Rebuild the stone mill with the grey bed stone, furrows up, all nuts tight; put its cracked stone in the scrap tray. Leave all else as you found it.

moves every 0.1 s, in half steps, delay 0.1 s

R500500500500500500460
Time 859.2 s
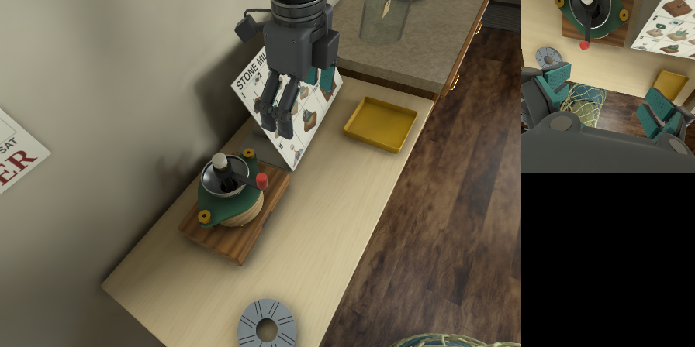C555 R505579340500600499559501581112e623496339

R490502499500508500460
R473504500500518500460
R449512500500536500460
R428520502500558500473
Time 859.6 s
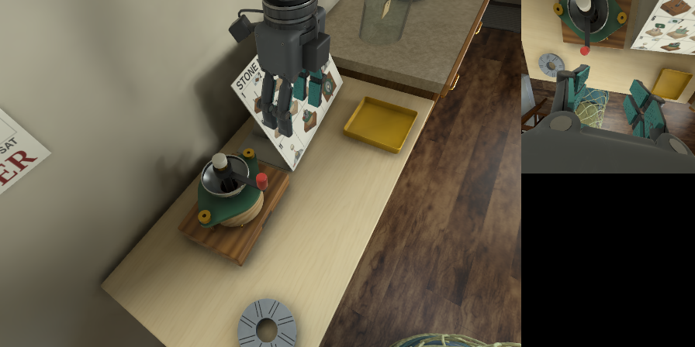C555 R499581340499600499570501571057e616496335

R421526504500574500500e411502450
R425524503502580501500e416504448
R438522503502584501500e426504444
R449518500502586501500e437502442
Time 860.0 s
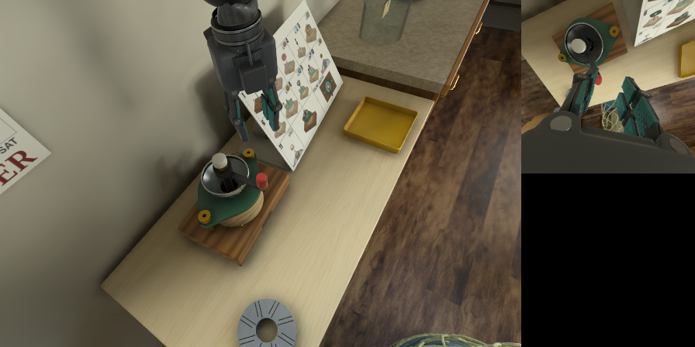C555 R483586341500600499598500520043e598497324

R460516500502586501500
R468514500502584501500
R475514500501584503500
R479516501501584503500e462502450
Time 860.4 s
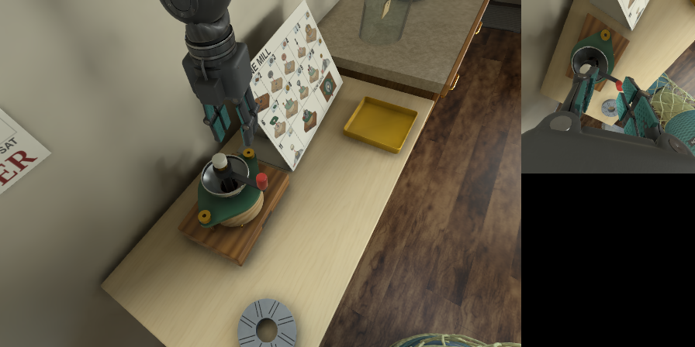C555 R475590341500600500590500456043e587497310

R479520501502584501500e458508453
R474524502500584500500e453514451
R466532502500582500500e446522453
R460540502502580501500e440530457
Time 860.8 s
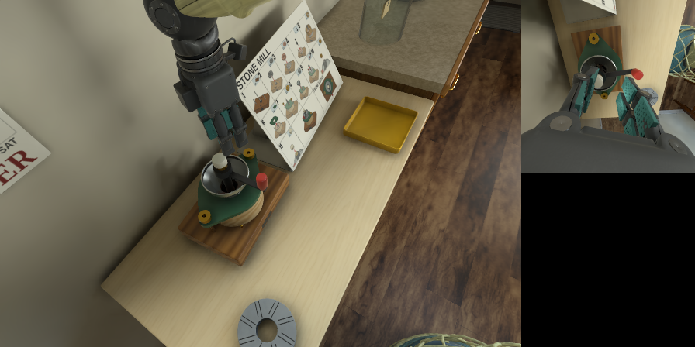C555 R469595341500600499546499411043e576500300

R463542503502562501500
R474540502502536501500
R485526501500518500500
hold
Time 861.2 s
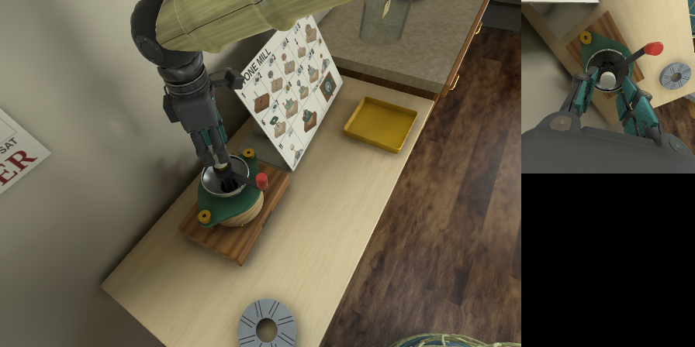C555 R463603342501600500515500401043e567506296

hold
hold
R501500498
hold
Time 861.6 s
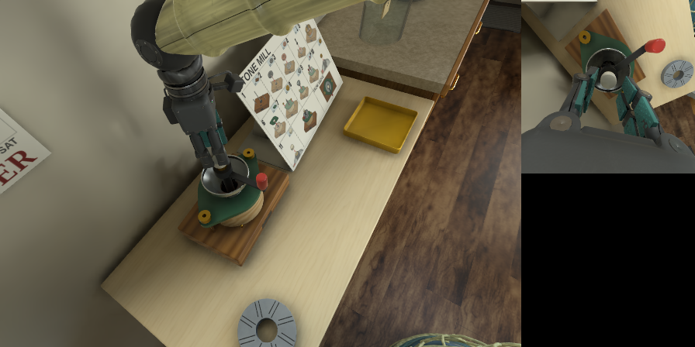C555 R463603342500600500514500401043e567506296

R500504500
R502516501
R503530499
R503534499
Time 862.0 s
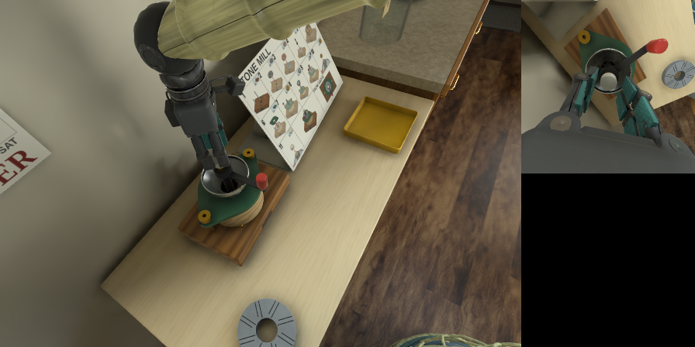C555 R463607342500600500515500401043e566507296

R500526500502498501460
R500512500502498501460
R501502498500500500460
hold
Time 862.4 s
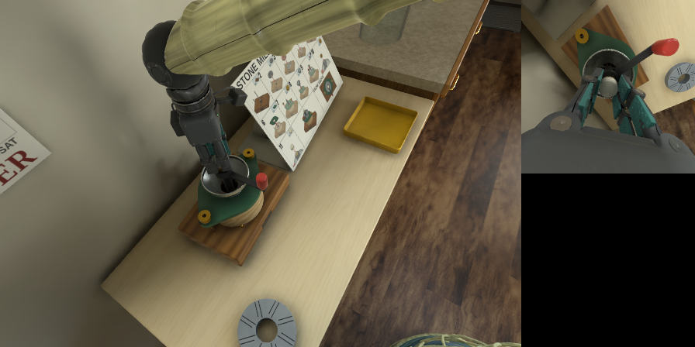C555 R463611342500600500515500401027e565508296

R500500500500490500500
R500500500500446500500
R500500500498404499500e527498566
R500500500498384499500
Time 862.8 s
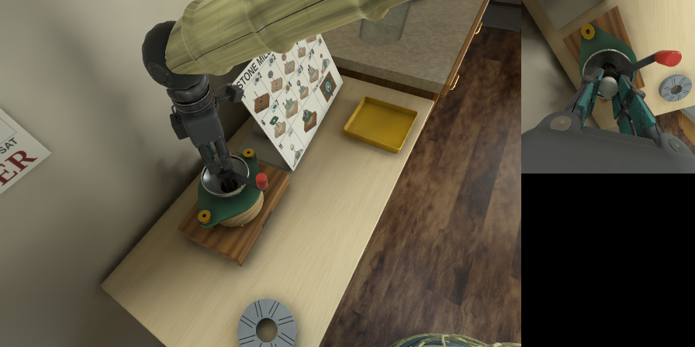C555 R463610342500600501550500414027e568507302

R500500500498382499500
R500500500498382499500e527514578
R498500499498382499500
R498500499497382497500e522526576
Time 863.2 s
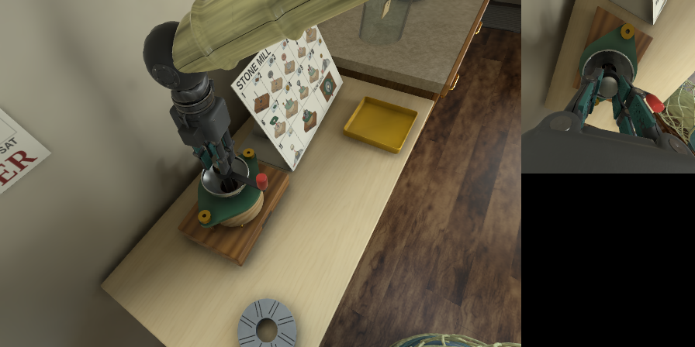C555 R464610342499600501599501485027e574509318

R498500499497384497500
R496500499499384497500
R496500499498382499500e514534566
R496500499498382499500
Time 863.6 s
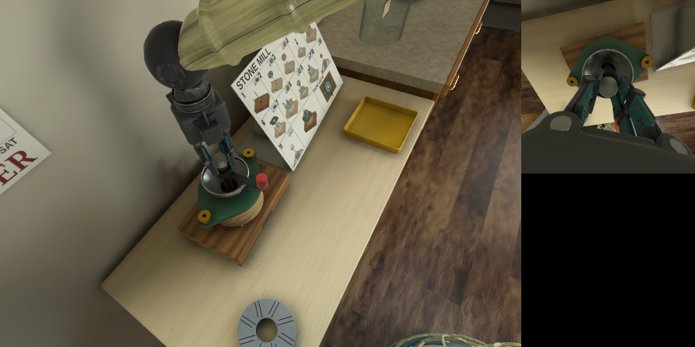C555 R464610342500600500574500567027e578515332

R496500499498384499500e512538561
R495500496500386500500
R495500496500388500500e507538551
R495500496498388499500
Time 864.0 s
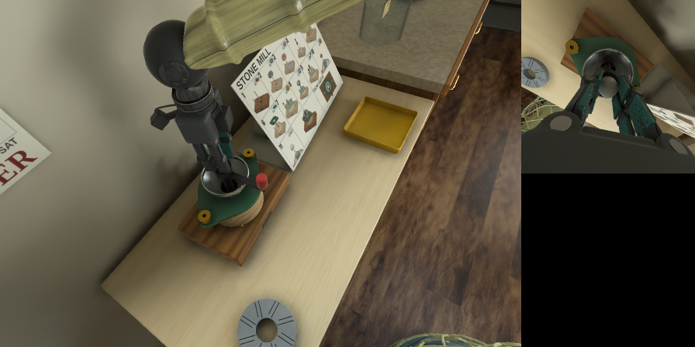C555 R464610342500600501497499600027e580523344

R495500496498388499500
R495500496498388499500e504540539
R496500494498388499500
R496500494498390499500e503540535
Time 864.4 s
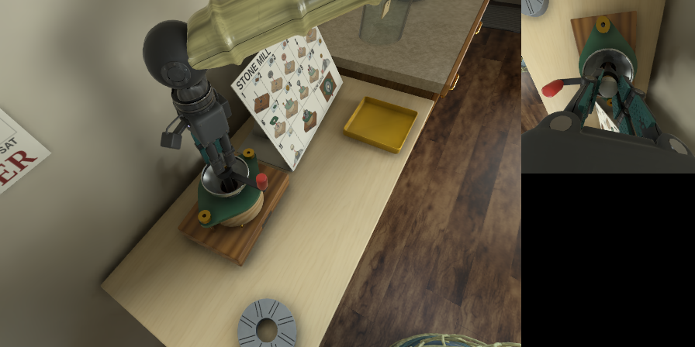C555 R464610342500600501423499564027e581530352

R496500494498392499500
R496500494496394499500
R496500494497394497500e498538527
R496500492499394497500
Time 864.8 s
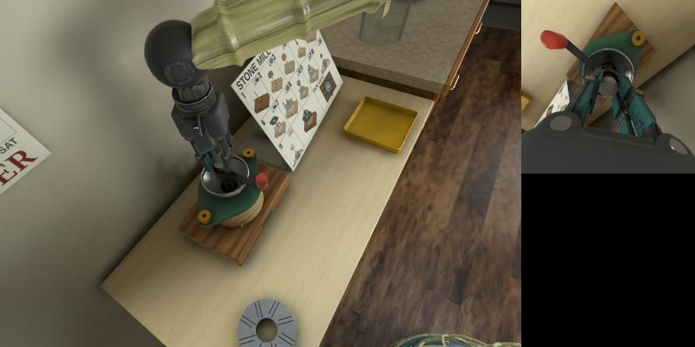C555 R464610342499600501401499489027e582538359

R496500492499392497500e495536522
R496500492499392497500
R496500492499394497500e493534515
R496500492501402498510
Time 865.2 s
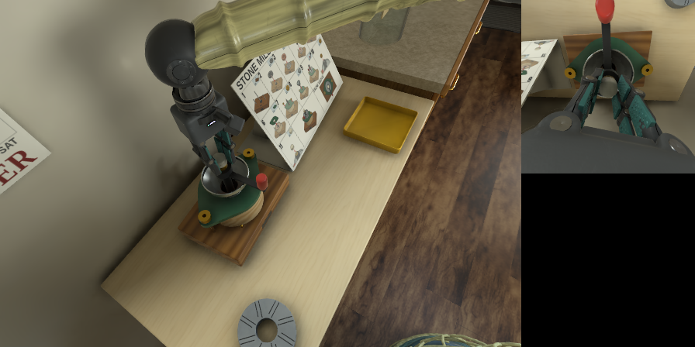C555 R464610342499600500440499420027e582545363

R496500494501438498500
R497500495501478498500
hold
R500500500500508500500
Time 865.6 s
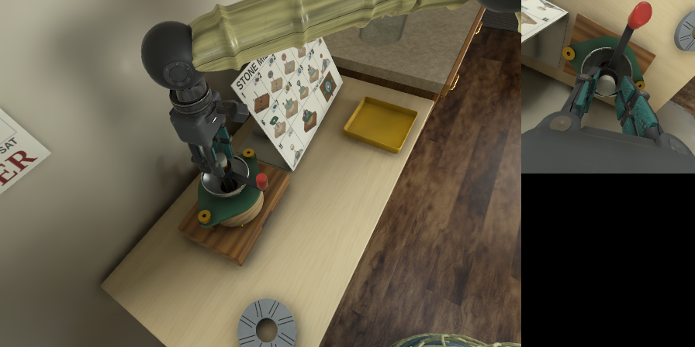C555 R463610342499600500464500407037e581547364

R500500500500546500500e499494496
R501498498500584500500
R501498498500602500500e501474485
R501498498500606500500
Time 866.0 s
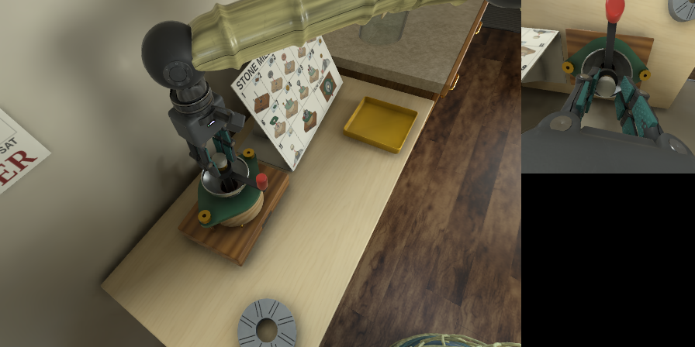C555 R463610342500600500421500438037e581543362

R500500500500608500500
R500500500499608502500e500470479
R500498500501606503500
R502500501502606501500e499470477
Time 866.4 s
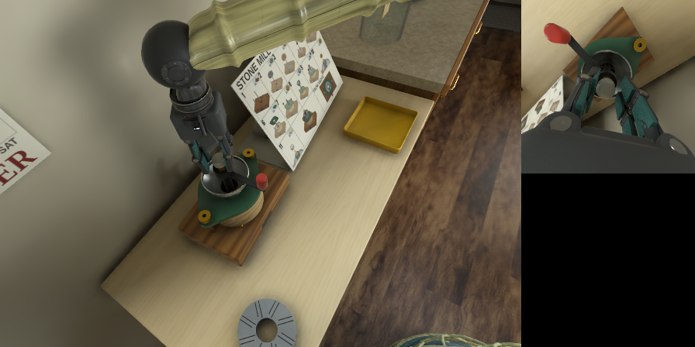C555 R463610342500600500401500515037e582536356

R501498498500606500500
R501500498500608500500
R500498500500610500500e496464467
R500498500500612500500
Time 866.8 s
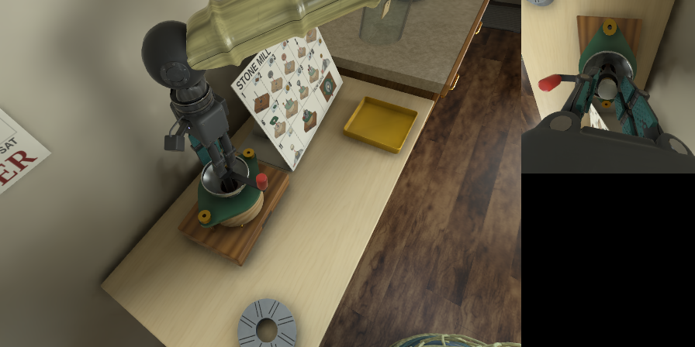C555 R464610342500600500444500583037e581529350

R500500500502612501500e495466463
R500500500502612501500
R501500498501610503500
R500498500501612503500e492466453
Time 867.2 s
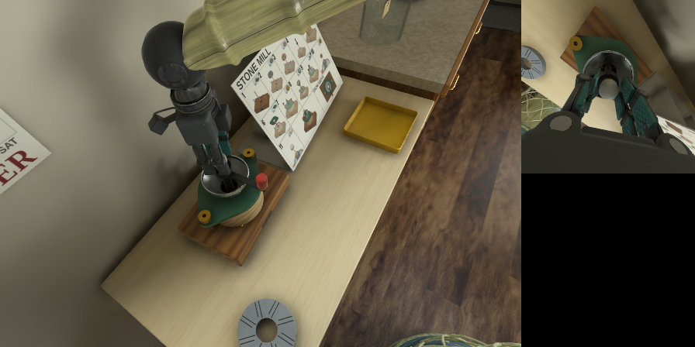C555 R463610342500600500525500597037e580520340

R501498498500616500500
R500500500500616500500
R500500500500616500500e485470443
R501498498500618500500
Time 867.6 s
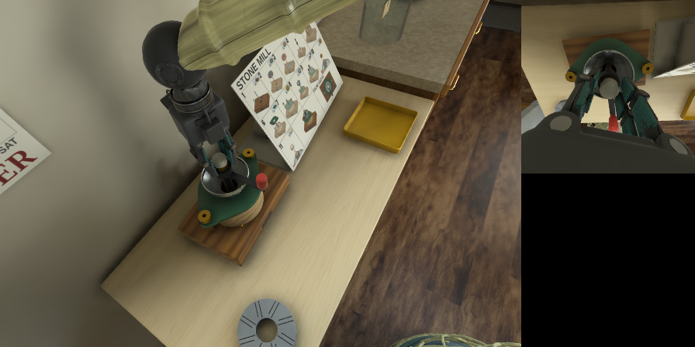C555 R463611342500600500591500542037e577514329

R502498501502612501485e484474440
R500500500502572501500
R500498500500526500500
hold
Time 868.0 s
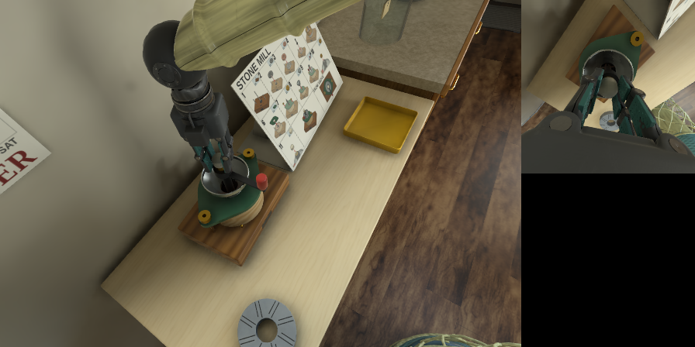C555 R464610342500600500599500488027e574510320

R498500499500494500500
R498500499500454500493
R498500499500408500504
R498500499500386500500e521528566
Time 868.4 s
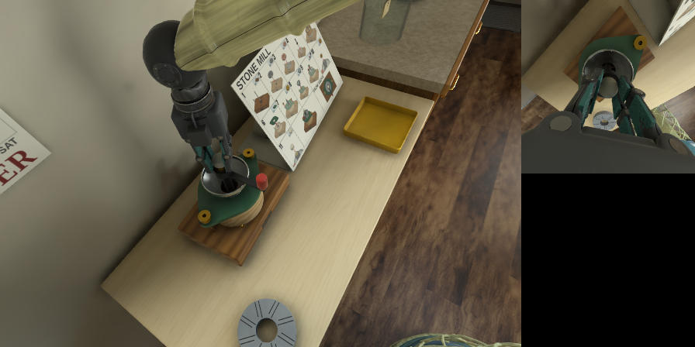C555 R464610342500600500598500522027e576512325

R496500499498380499500
R496500499498380499500
R496498499498380499500e514536561
R495498496500382500500
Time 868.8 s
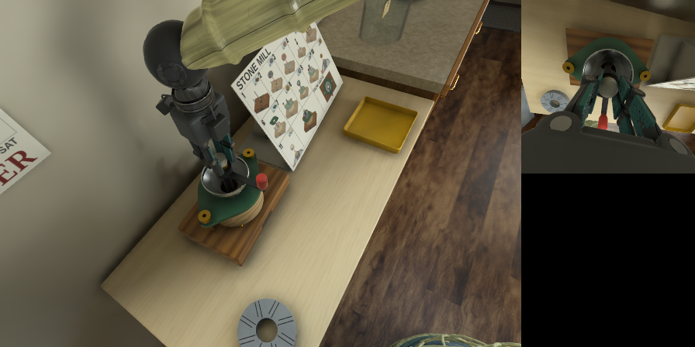C555 R464610342500600500545500589027e579519338

R495498496498384499500e509538551
R495498496498384499500
R495498496497386501500e508540547
R495498496497386501500
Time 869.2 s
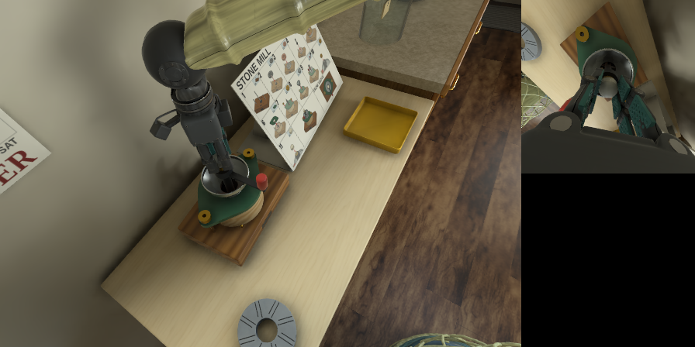C555 R464610342501600501462500593027e581526348

R495498496497384501500e505542542
R496498494498386499500
R496498494498388499500e502542534
R496498494498390499500
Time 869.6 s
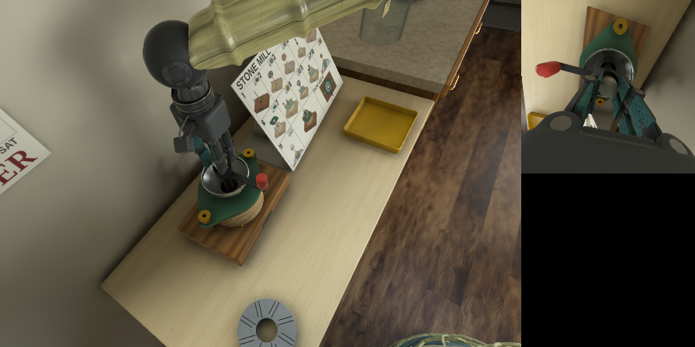C555 R464610342500600501406500534027e582534355

R496498494496390499500
R496498494496392499500e498538527
R496498494498390499500
R496498494498390499500e497536522
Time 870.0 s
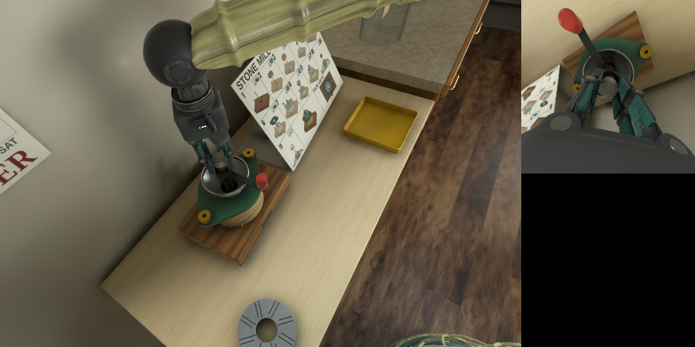C555 R464610342500600500411500455027e582541361

R496498494498392499500
R496498494498394499500e497532516
R496498494500426500500
R496498494500468500500
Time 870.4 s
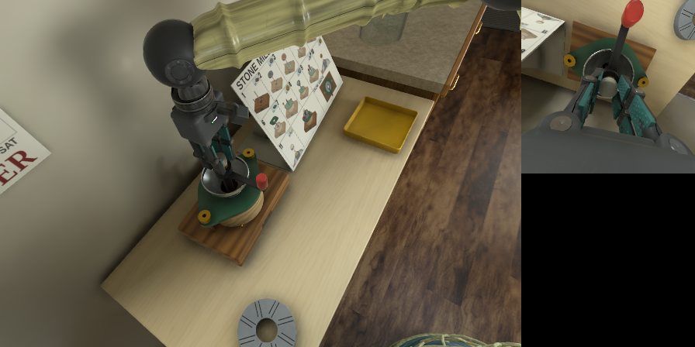C555 R464610342500600500460500408027e582547364

hold
hold
R499500497500500500500
hold
hold
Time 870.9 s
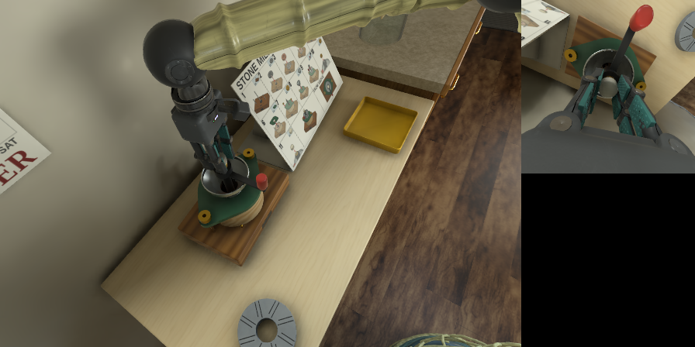C555 R464610342500600500463500407027e582547364

hold
R499500497500500500500
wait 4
R499500497500498500510
hold
hold
hold
